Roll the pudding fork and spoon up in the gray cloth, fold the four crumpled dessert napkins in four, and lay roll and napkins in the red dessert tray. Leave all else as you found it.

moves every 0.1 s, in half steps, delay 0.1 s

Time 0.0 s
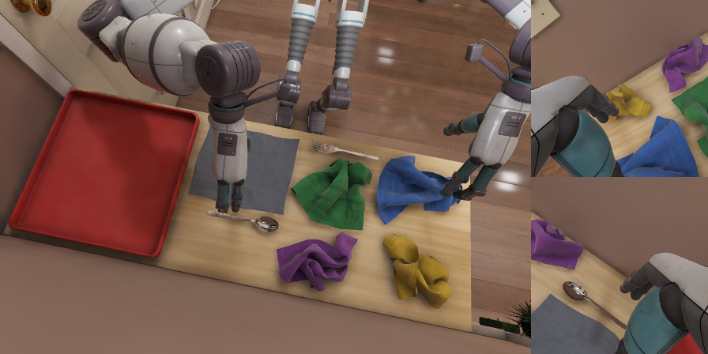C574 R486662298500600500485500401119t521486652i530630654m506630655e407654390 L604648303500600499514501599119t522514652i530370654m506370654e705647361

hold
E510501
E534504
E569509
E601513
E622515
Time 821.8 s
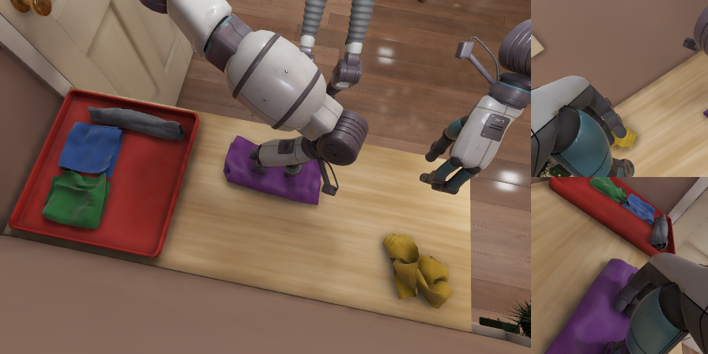C574 R510688310500600500403500522046t522524653i530591655m506591654e456598372 L590645299491599492528510595032t521468653i530416654m506416655e706566373

R500508500
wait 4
Rt500504500i500497500m500497500
Rt500505500i500496500m500495500
R500510500
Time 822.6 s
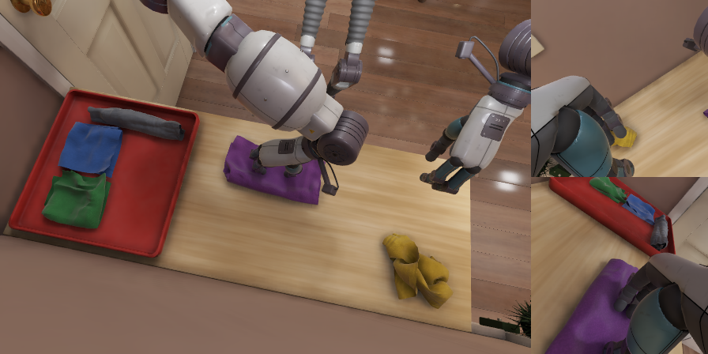C574 R510688310500600500403500522044t522525653i530590654m506590654e456598372 L590645299491599492528510595032t521468653i530416654m506416655e706566373

Rt500505500i500496500m500496500
R501508502i500496500m500496500
Rt500505500i500496500m500496500
Rt500505500i500496500m500496500
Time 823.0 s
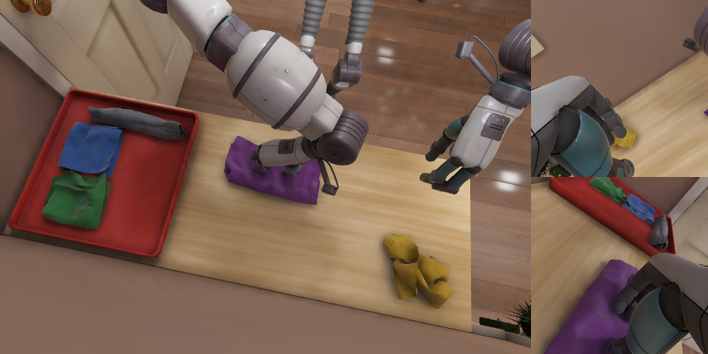C574 R510688310500600500403500522035t522530653i530587654m506584654e456598372 L590645299491599492528510595032t521468653i530416654m506416655e706566373

Rt500505500i500496500m500495500
Rt500505500i500496500
R500510500t500505500i500495500m500495500
Rt500506500i500495500m500495500
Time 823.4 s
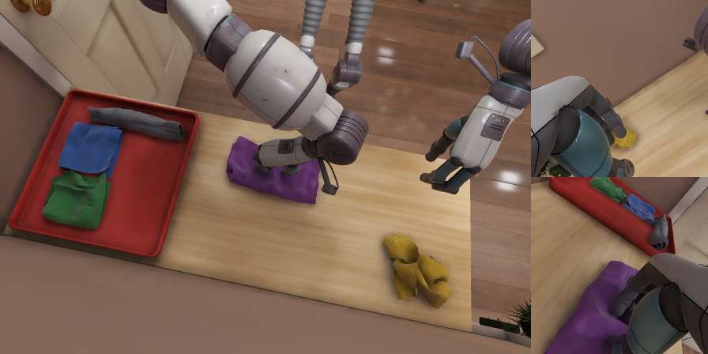C574 R510688310500600500403500522027t522534654i530583654m506579654e456598372 L590645299491599492528510595032t521468653i530416654m506416655e706566373

Rt500506499i500495500m500495500
Rt500507499i500495500m500495500
R499508503t500507499i500495500m500495500
R501508502i500495500m500495500
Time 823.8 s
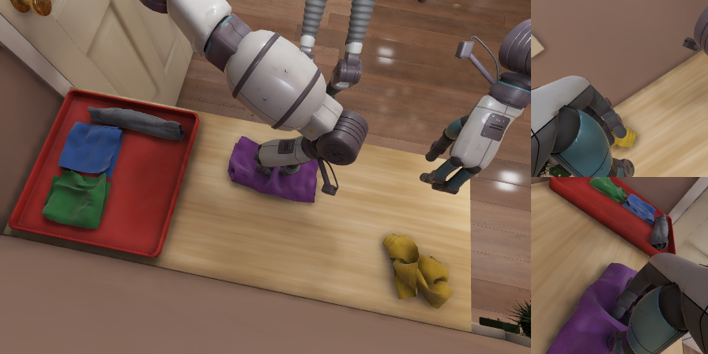C574 R510688310500600500403500523015t521539653i529577654m506573654e456598373 L590645299491599492528510595032t521468653i530416654m506416655e706566373

Rt500504500i500495500m500495500
Rt500503500i500495500m500495500
Rt500504500i500495500m500495500
R502510499t500504500i500495500m500494500
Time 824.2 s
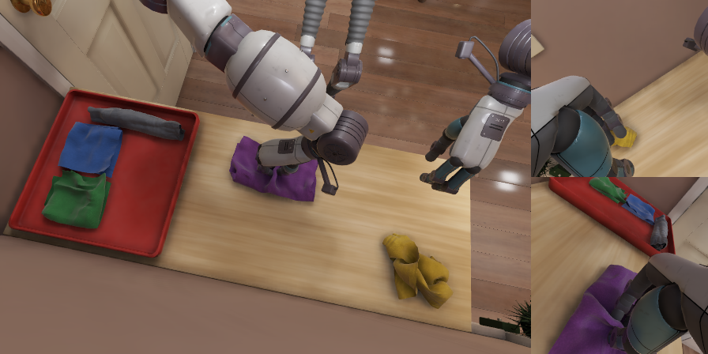C574 R510688310500600500403500522006t521543653i529572655m506568655e456598372 L590645299491599492528510595032t521468653i530416654m506416655e706566373

Rt500505500i500495500m500494500
Rt500505500i501500500m500494500
R503510501t500506500m500496499
Rt501509498i500493498m500496498
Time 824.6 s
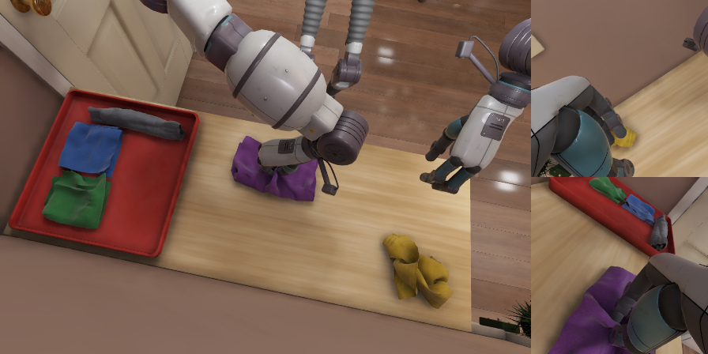C574 R510688310500600500403500522001t521545654i530570655m506563656e456598372 L590645299491599492528510595032t521468653i530416654m506416655e706566373

R501508502t502522492i499483494m501492495
Rt504534485i498474490m501487493
R500508500t504536483i499475489m502485492
R500508500m502486493
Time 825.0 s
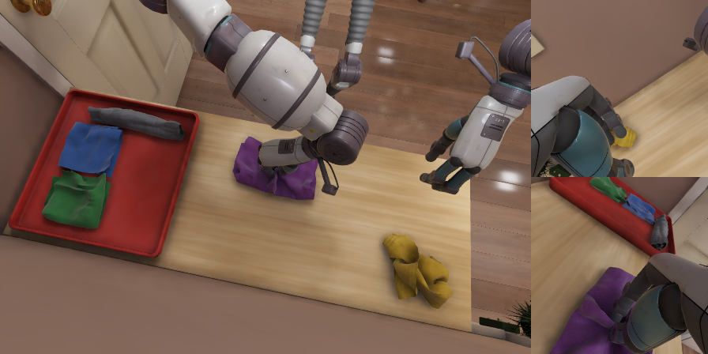C574 R510688310500600500403500522000t522548654i533565654m504562655e456598373 L590645299491599492528510595032t521468653i530416654m506416655e706566373

hold
hold
R500510500i499477489
hold
hold
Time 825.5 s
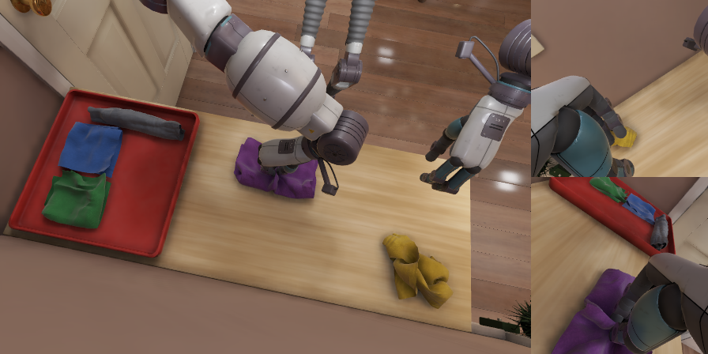C574 R510688310500600500403500522000t521548653i530565655m507562655e456598372 L590645299491599492528510595032t521468653i530416654m506416655e706566373

hold
hold
R500494500e505480496
R500484500e505460496
R500470500e507452495
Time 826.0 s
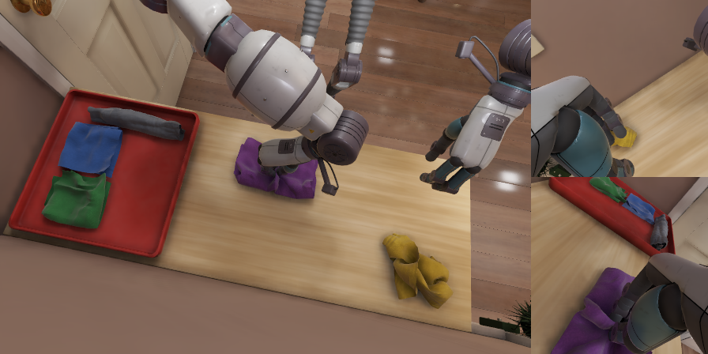C574 R510688310500600500403500522000t522548654i531565655m508562655e456597372 L590645299491599492528510595032t521468653i530416654m506416655e706566373

R500460500e504452499
R499448498e504440501
R497444499500498500500e499446504
R496434499500494500500e495450508
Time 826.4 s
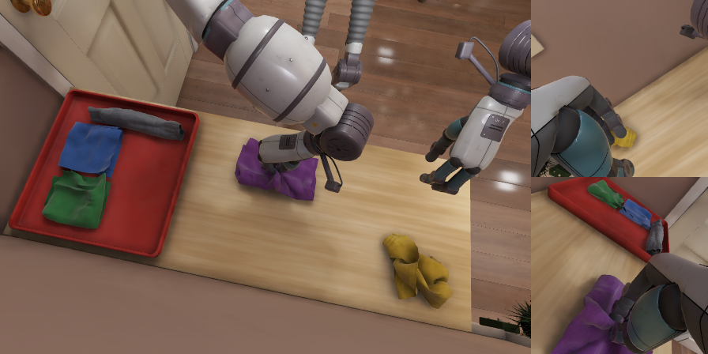C574 R510680310500600500403500522000t522548654i531565655m508562655e457587372 L590645298491599492528510595032t521468653i530416654m506416655e706566373

R494430500501490502500e495438510
R490424497500488500500e500424513
R492424496500486500500e497430516
R491428499502486499500e490450519
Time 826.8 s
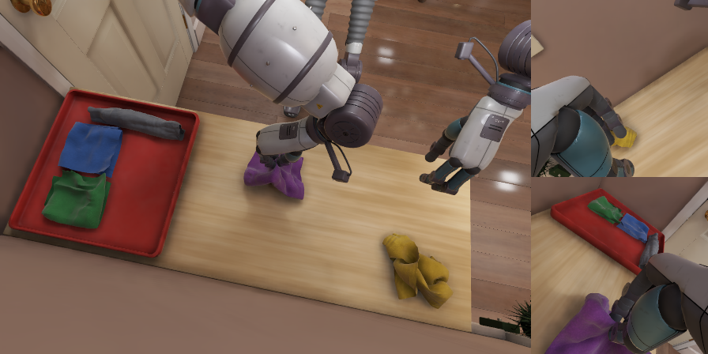C574 R509667310500600499401500516000t522548654i531565655m508562655e456574374 L590645298491599492528510595032t521468653i530416654m506416655e706566373

R494438500502488499500e489466517
R493448498500490500500e487470517
R495460498500492500500
R497478499
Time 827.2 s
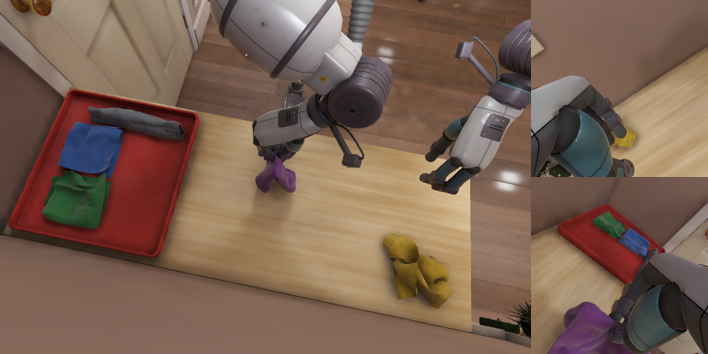C574 R508653309500600500400500508000t522548654i531565655m508562656e454565378 L590645298491599492528510595032t521468653i530416654m506416655e706566373

R499492498
R499500498
hold
hold
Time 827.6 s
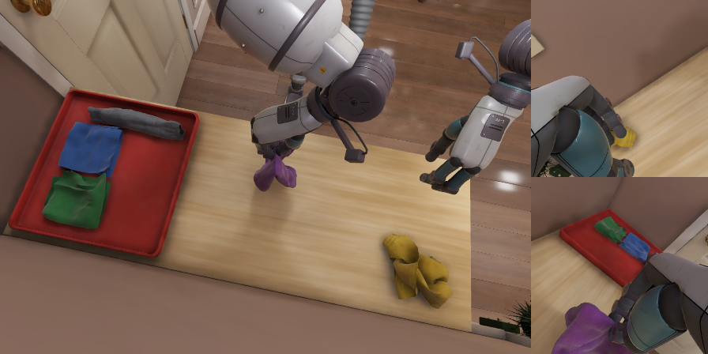C574 R507650309500600500400500506000t522548654i531565655m508562656e453564379 L590645298491599492528510595032t521468653i530416654m506416655e706566373

hold
hold
hold
hold
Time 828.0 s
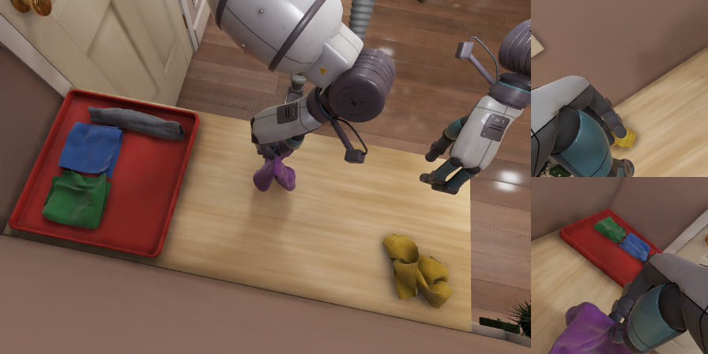C574 R507650309500600500400500506000t522548654i531565655m508562656e453564379 L590645298491599492528510595032t521468653i530416654m506416655e706566373

hold
hold
hold
hold
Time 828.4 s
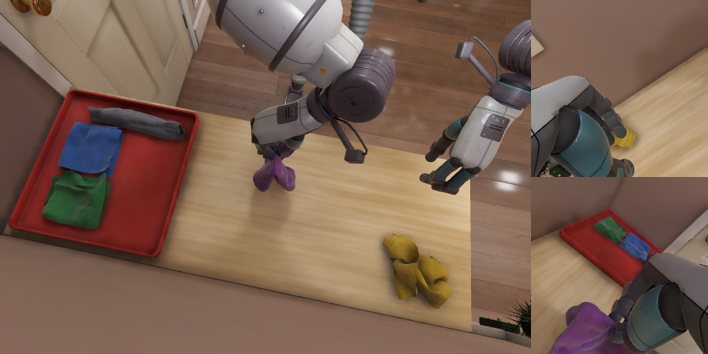C574 R507650309500600500400500506000t522548654i531565655m508562656e453564379 L590645298491599492528510595032t521468653i530416654m506416655e706566373

hold
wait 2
R485500501500492500500
R472500504500484500500
R457498505500480500500
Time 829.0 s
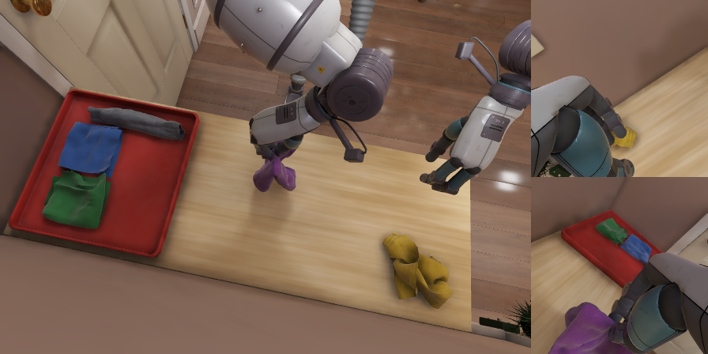C574 R506650309500600500400500503000t522548654i531565655m508562656e453564379 L590645298491599492528510595032t521468653i530416654m506416655e706566373

R451498507498478501500
R447498507498474501500e454492542
R443498506500470500500e448488551
R438496506500468500500
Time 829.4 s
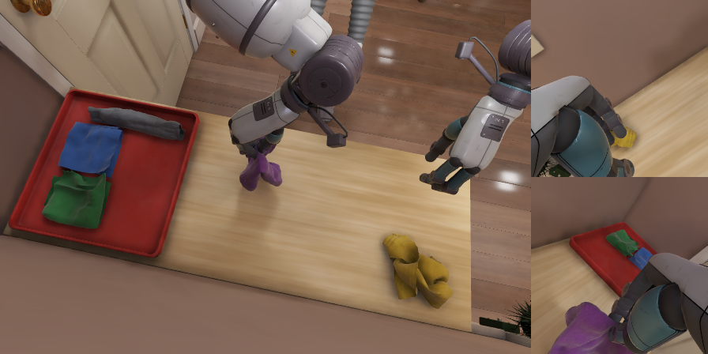C574 R496650310499600500401499486000t522548654i532565655m508563656e444563387 L590645298491599492528510595032t521468653i530416654m506416655e706566373

R433498508499466498500
R429500509499464498500
R426498508500462500500e436504577
R424498509498462501500e440506580
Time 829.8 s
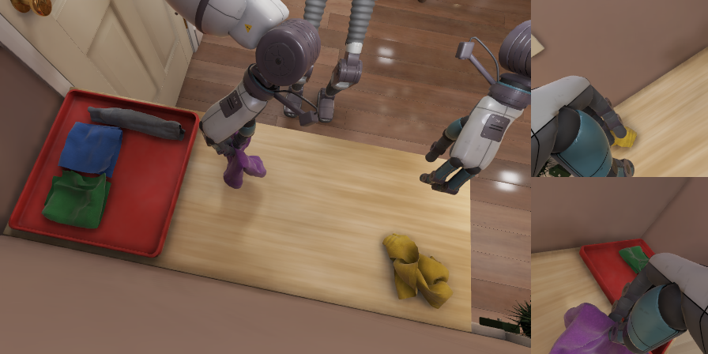C574 R482650312500600500407500462000t522548654i532565655m508563656e432563399 L590645298491599492528510595032t521468653i530416654m506416655e706566373

R424496509497462499500e438512587
R424498509499460498500e437530589
R422498507499460498500e438550591
R420500508500462500500
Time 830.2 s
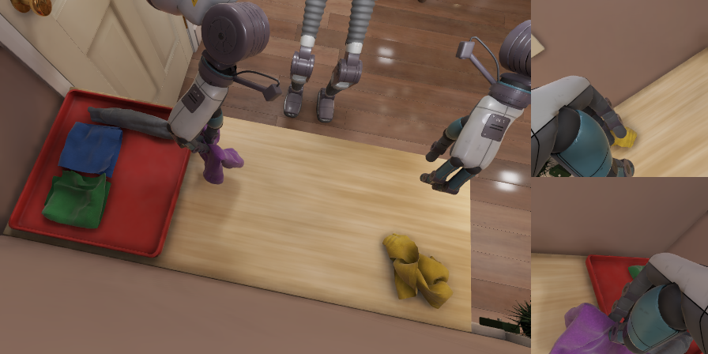C574 R467649313500600500421500438000t522548654i532565655m508563656e420566416 L590645298491599492528510595032t521468653i530416654m506416655e706566373

R422498507497462499500
R426496506497462499500
R428496507497464499500
R430498507500466500500e475522567
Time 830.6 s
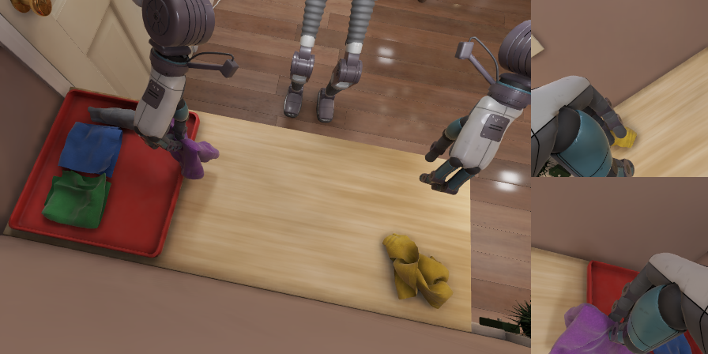C574 R451649315500600500441500420000t522548653i532565655m508563656e410574433 L590645298491599492528510595032t521468653i530416654m506416655e706566373

R434500505500466500500e480518561
R437498504499470498500e485514552
R442500504499472498500
R448498502497474499500
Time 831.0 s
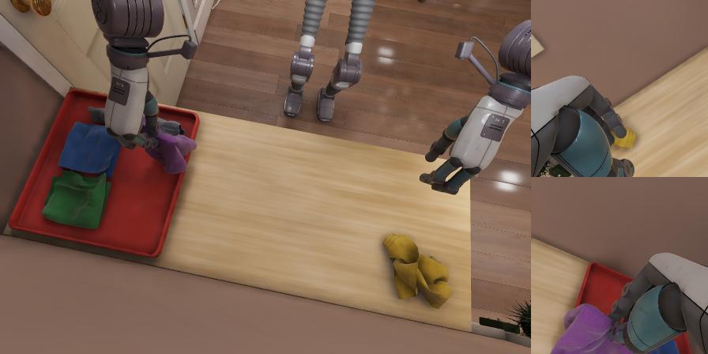C574 R438649316500600500460500408000t522548653i532565655m508563656e405578446 L590646298491599492528510595032t521468653i530416654m506416655e706566373

R455496499498478501500
R461500499500482500500
R470500498500486500500
R476500498500490500500
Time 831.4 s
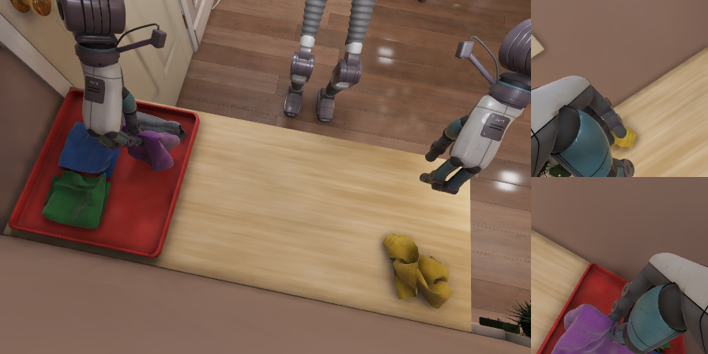C574 R429648316500600500474500403000t521548653i532565655m508563656e404581451 L590645299491599492528510595032t521468653i530416654m506416655e706566373

R482502496500494500500
R489514493502496499500
R495528491504498499500
R495542487506500498500e506494475
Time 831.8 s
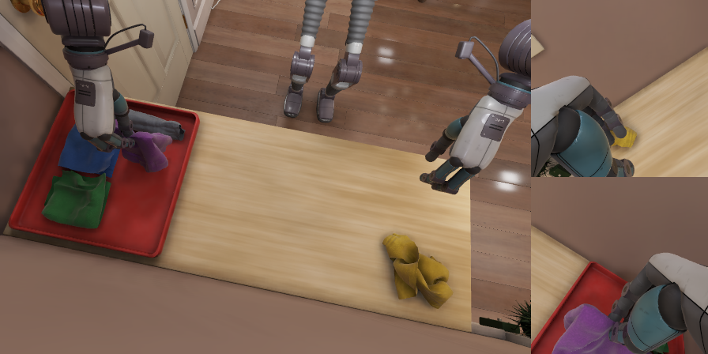C574 R426650315500600500478500402000t521548653i532565655m508563656e404582452 L590645299491599492528510595032t521468653i530416654m506416655e706566373

R496548484508500499500
R497542480508500499500
R495534476508500499500
R493526470508500497500
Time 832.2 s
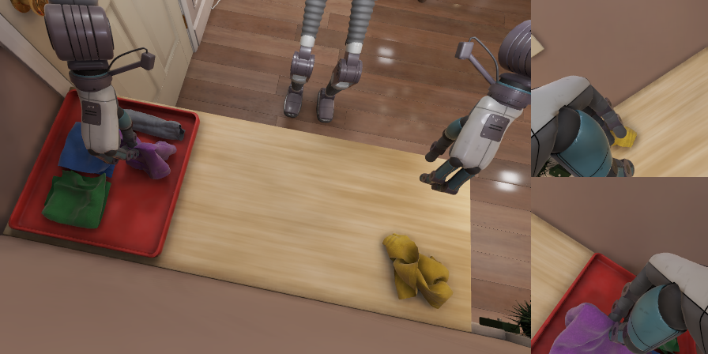C574 R425659312501600506478506403000t521548653i532565655m508563656e405581446 L590645298491599492528510595032t521468653i530416654m506416655e706566373

R494524466508500497500
R493522464508500497500
R494522462506500500500
R492520460504500501500e518496451
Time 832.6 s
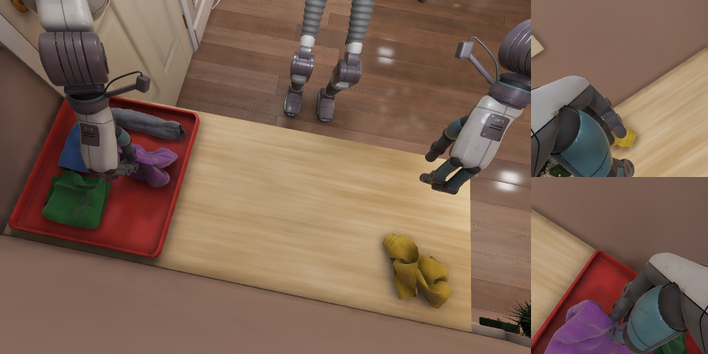C574 R424663305503599512479512403000t521548653i532565655m508563656e408581436 L590645298491599492528510595032t521468653i530416654m506416655e706566373

R492520460e518496455
R492520460e516502458
R492522460e517504460
R491522459496500501500
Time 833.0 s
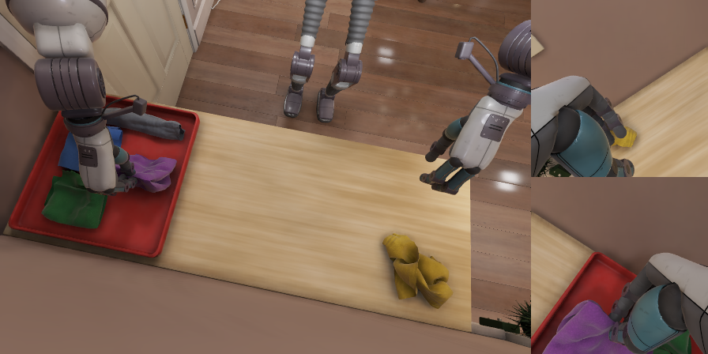C574 R422668296503599513479514403000t521548653i532565655m508563656e412581425 L590645298491599492528510595032t521468653i530416654m506416655e706566373

R490522457
R492522454494500502500
R492520454494500500500
R491520459492500501500
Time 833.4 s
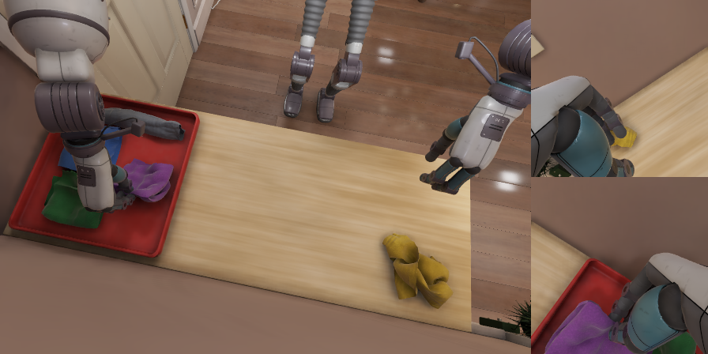C574 R421672288502599511479511403000t521548653i532565655m508563656e415582418 L590645298491599492528510595032t521468653i530416654m506416655e706566373

R491516463
R493514470494500502500
R495510476
hold
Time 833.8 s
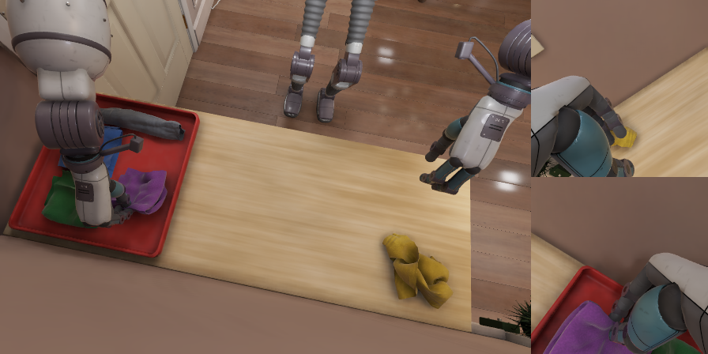C574 R419675281502600507479508403000t521548653i532565655m508563656e418586413 L590645298491599492528510595032t521468653i530416654m506416655e706566373

R498500494498500501500
hold
R500500500
Re502492495
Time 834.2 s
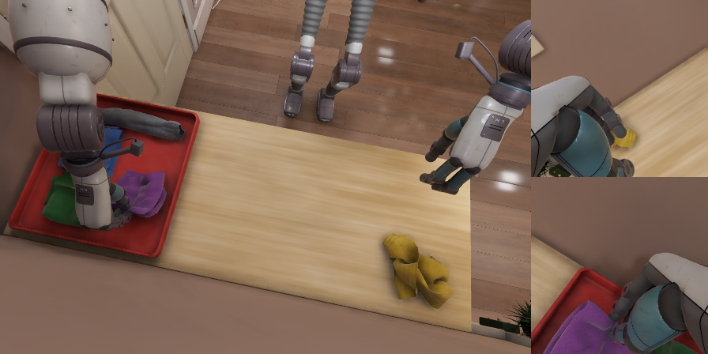C574 R419676280501600507479507403000t521548653i532565655m508563656e419586411 L590645298491599492528510595032t521468653i530416654m506416655e706566373

hold
hold
hold
hold
R500506494496500501500
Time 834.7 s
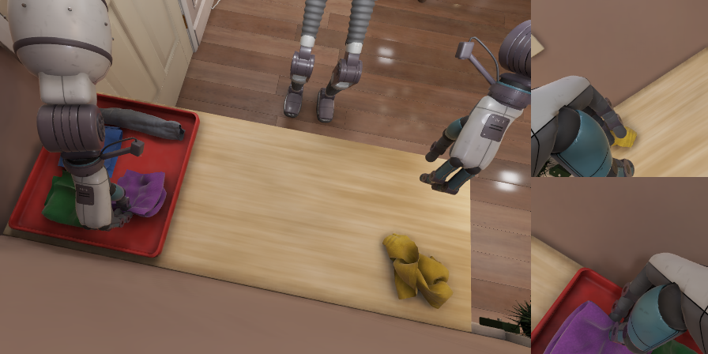C574 R419676280501600507479507403000t521548653i532565655m508563656e419585411 L590645298491599492528510595032t521468653i530416654m506416655e706566373

R497510486492500501500
R496516478488500502500
R495516474486502503500
R497518474486502503500
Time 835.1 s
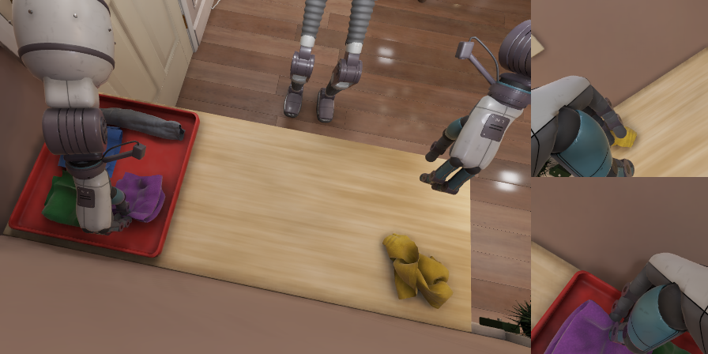C574 R418678276500600501478501402000t521548653i532565655m508563656e419587410 L590645298491599492528510595032t521468653i530416654m506416655e706566373

R496518478486500503500
R496518482484500504500
R494514485482500504500
R495516487482500504500
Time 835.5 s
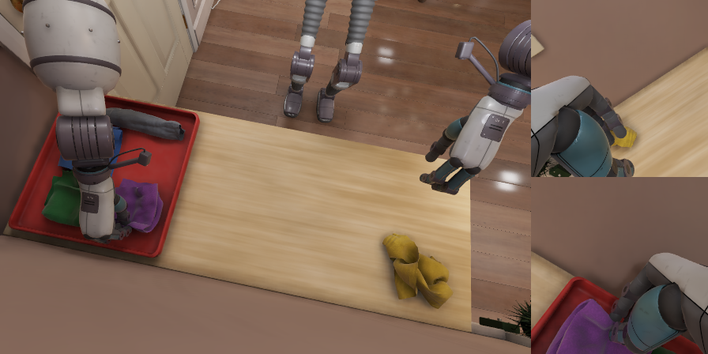C574 R417681271498600491478491403000t521548653i532565655m508563656e420589409 L590645298491599492528510595032t521468653i530416654m506416655e706566373

R498516490482500504500
R499514492484500504500e496512506
R500510494488500502500e497510503
R499506496
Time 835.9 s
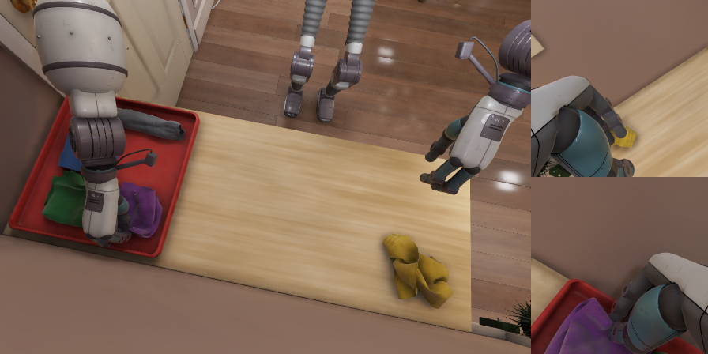C574 R417684269495598480478479405000t521548653i532565655m508563656e419592411 L590645298491599492528510595032t521468653i530416654m506416655e706566373

R500506500498500501500
hold
hold
hold
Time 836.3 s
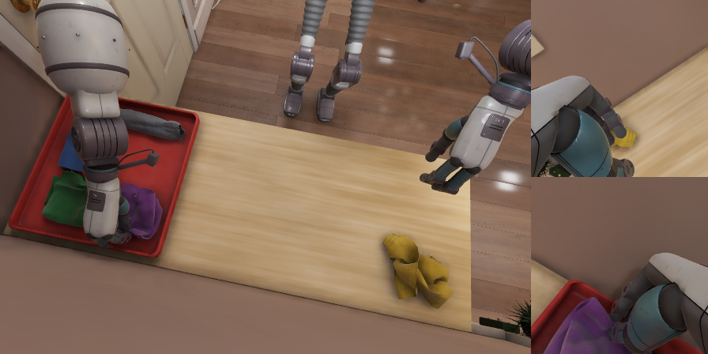C574 R417684269495597478478478405000t521548653i532565655m508563656e419593411 L590645299491599492528510595032t521468653i530416654m506416655e706566373

Rt504532486i497481491m499489493
Rt502514493i498495496m498501496
Rt501494499i499512500m498512498
Rt501486500i502516500m500513498
Rt501483501i501516500m500518500
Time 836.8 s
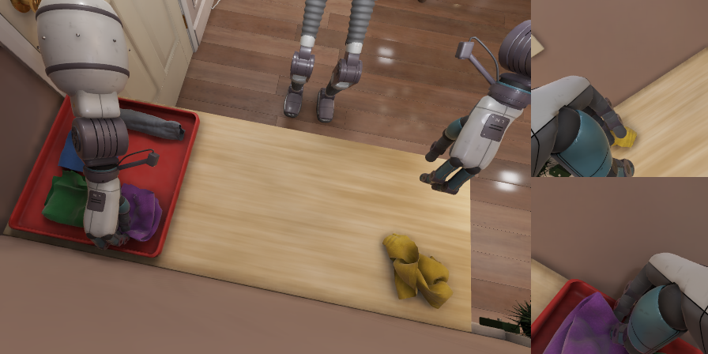C574 R417684269495598478478478405001t521548652i529571654m506569653e419593411 L590645298491599492528510595032t521468653i530416654m506416655e706566373

Rt500488501i501509500m500511501
Rt500496500i500502500m500505501
Rm500500501
Rt500501500
Rt500502500i500501500
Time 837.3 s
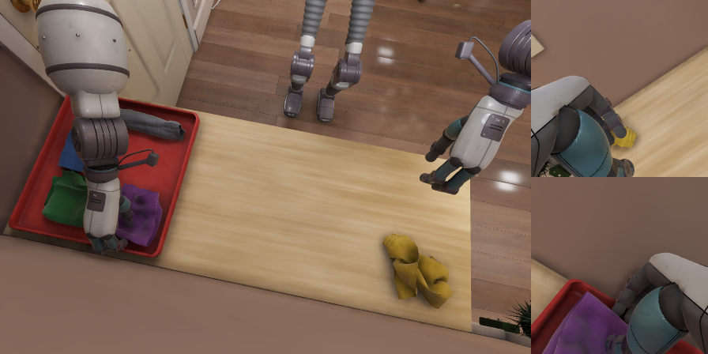C574 R417684269495597478478478405028t521534653i530582654m506582655e419593411 L590645298491599492528510595032t521468653i530416654m506416655e706566373

Rt500506499i500498499m500499499
R498498501t501510498i500495499m500498499
Rt501512498i500493499m500497499
Rt501508498i500495499
R500494500t499492502i500503501m500502501
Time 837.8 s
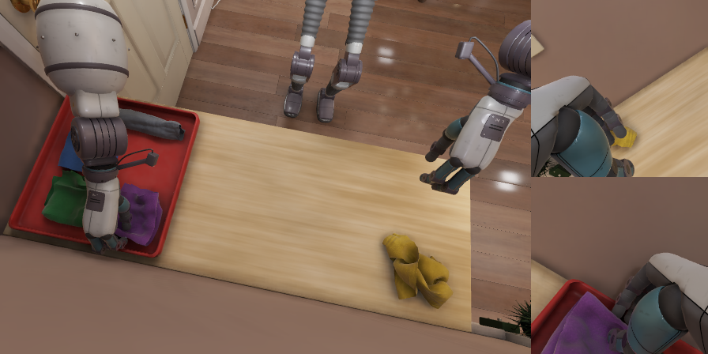C574 R416684269495597478478478405014t522544651i530577653m506580654e419593411 L590645298491599492528510595032t521468653i530416654m506416655e706566373

R501486502
R501474502
R501464504
R501454504
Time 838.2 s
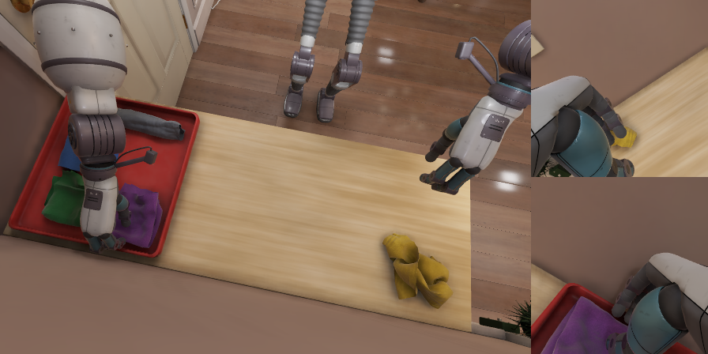C574 R417681269495597478478478405025t521535653i530581654m506582655e418592412 L590645298491599492528510595032t521468653i530416654m506416655e706566373

R502450506i500501500e493472515
R503452509499498498500t500497500i500503500m500502500e492472518
R508450516501498496500
R510448526502496495500
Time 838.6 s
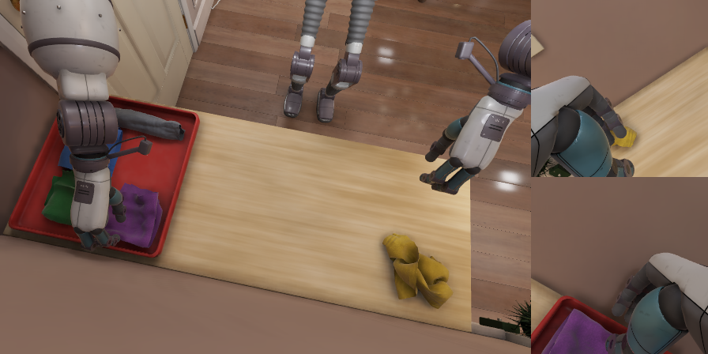C574 R417671270496597478479477405029t521534653i530583654m506583655e416587415 L590645298491599492528510595032t521468653i530416654m506416655e706566373

R516448537505492492500
R518446543507490489500
R519446546507490489500
R520452542507492489500e485484540
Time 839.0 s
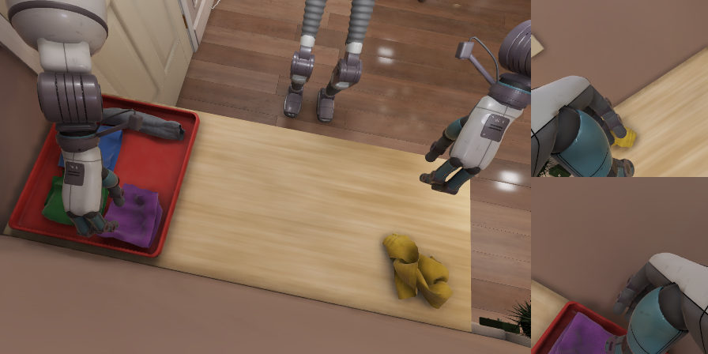C574 R421660278502598481482481403031t521532653i530584654m506584655e413583423 L590645298491599492528510595032t521468653i530416654m506416655e706566373

R517462534507492489500e489484534
R511474524
hold
R501498502
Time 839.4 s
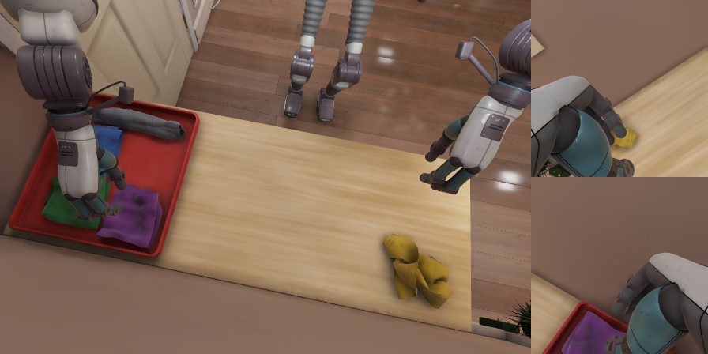C574 R424653285508598484486485402031t521532653i530584654m506584655e410580430 L590645299491599492528510595032t521468653i530416654m506416655e706566373

hold
hold
R499512504506500500500
R499524509513500502500
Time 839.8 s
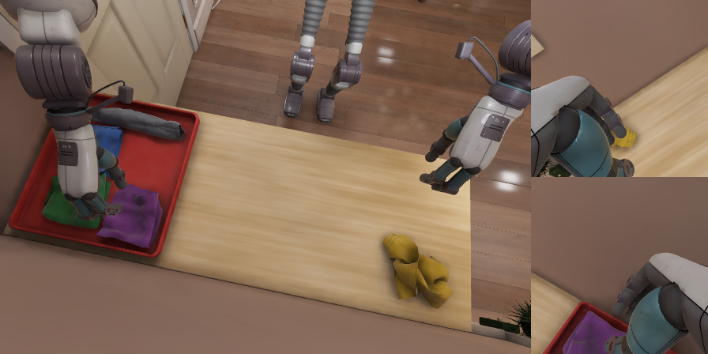C574 R424654285508598484486486402031t521532653i530584654m506584655e410580430 L590645298491599492528510595032t521468653i530416654m506416655e706566373

R500538513520498503500
R501544515523498504500
R502550516525500506500
R500550517525500506500
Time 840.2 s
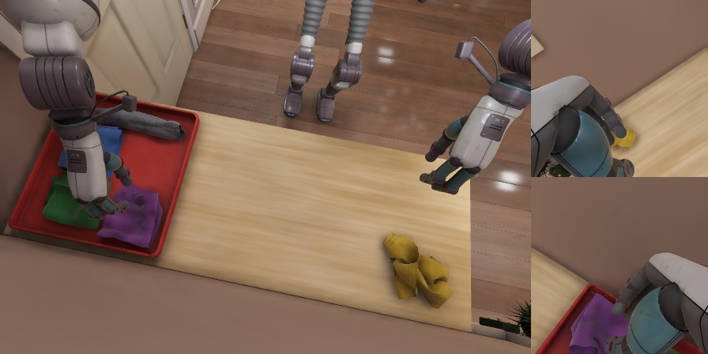C574 R423663288506600500486501401031t521532653i530584654m506584655e412581425 L590645298491599492528510595032t521468653i530416654m506416655e706566373

R502550516523500504500e517498464
R501550515520500503500
R500544511516500503500
R501542508511500502500
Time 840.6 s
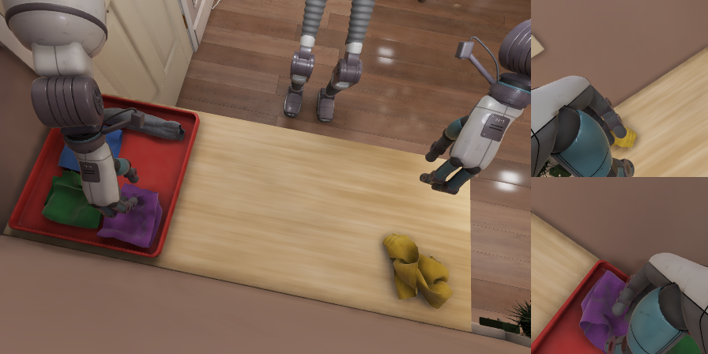C574 R424671292504599514486514402031t521532653i530584654m506584655e414581420 L590645298491599492528510595032t521468653i530416654m506416655e706566373

R504534505507500502500
R511530502
R515524499
R518522498
